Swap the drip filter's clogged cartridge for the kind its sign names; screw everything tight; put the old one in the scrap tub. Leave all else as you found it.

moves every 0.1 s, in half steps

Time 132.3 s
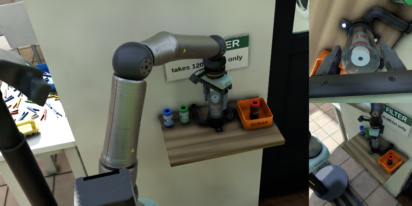C539 R531716504500600500428500569066e475623442

R500500500501386499500
R500500500500384500500e515500484
R500500500500386500500
R500500500500386500500
R497500500500384500500
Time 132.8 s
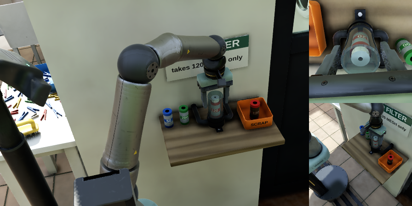C539 R531716504500600500406500467066e478623439

R500500500500386500500
R500500500500386500500
R500500500500386500500
R500500500500386500500
R500500500501390501500
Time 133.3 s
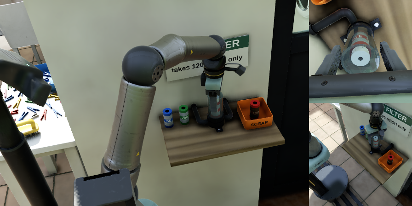C539 R531716504500600500486500401066e481623436

R500500500501412501500
R500500500500438500460
R500500500500466500460
R500500500500490500460
R500500500500500500490
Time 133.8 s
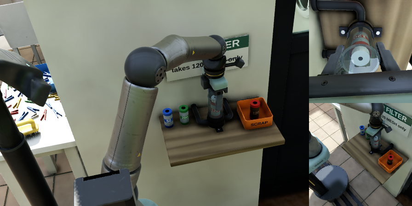C539 R531716504499600500526500403053e483623435

R500500500500508500490
R500500500500548500490
R500500500500590500500
R500500500500608500500
R500500500500612500500
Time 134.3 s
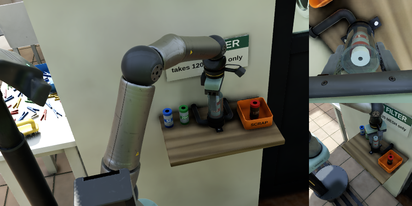C539 R531716504500600500459500409053e481623436

R500500500500612500500
R500500500500610500500
R500500500500612500500
R500500500499612501500
R500500500499612501500e496500504
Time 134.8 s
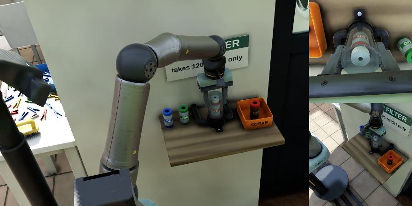C539 R531716504500600501400500492053e477623439

R499500499499612501500
R499500499499612501500
R499500499499612501500
R499500499499612501500
R499500499500608503500
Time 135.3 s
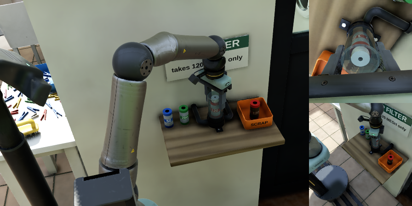C539 R531716504500600500445500584053e475623441

R499500499500586503500
R499500499500562503500
R499500499500536503500
R500500500
hold
hold
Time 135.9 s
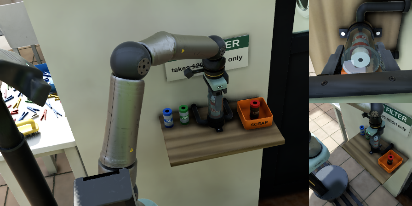C539 R531716504500600500478500598053e474623442

R501500501500508500513
hold
hold
hold
R500482500
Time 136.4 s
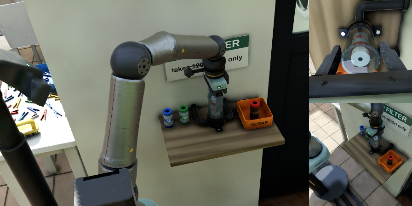C539 R531716504500600500481500598066e474623443

R500452500
R500428497500494500540
R500418494500484500540
R501426490500460500529
R502442483500430500500
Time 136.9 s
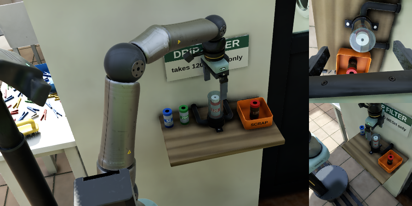C539 R531698503500600500466500594109e471620438

R505456477500410500500
R503458476500400500500
R503464479500410500500
R504474484500432500500
R502484489500458500500
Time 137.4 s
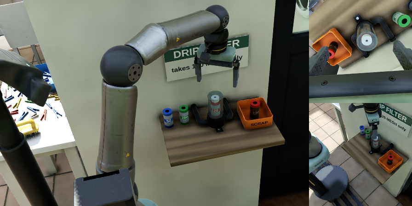C539 R532687496500600501407500536110e470619432

hold
hold
hold
hold
hold
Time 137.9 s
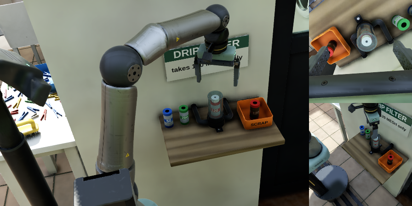C539 R532686496500600501406500533110e469619431

hold
hold
hold
hold
hold
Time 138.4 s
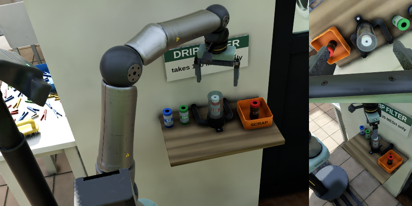C539 R532686496500600501406500533110e469619431

done
